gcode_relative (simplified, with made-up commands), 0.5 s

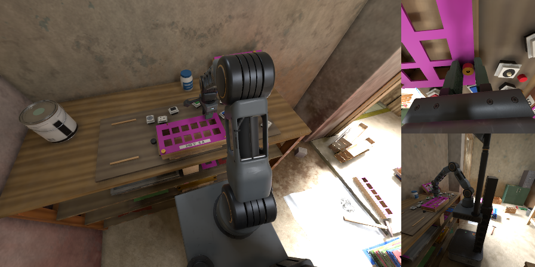R 516 -48 78, 1 0 -100, 100 8 1, 24. Base. Camera 9 145 677, 55 -17 -82, -30 -96 0

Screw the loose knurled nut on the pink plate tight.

G91 G1 X0.0 Y0.1 Z-0.1 A0.1 B0.2 C26.0 S0.0
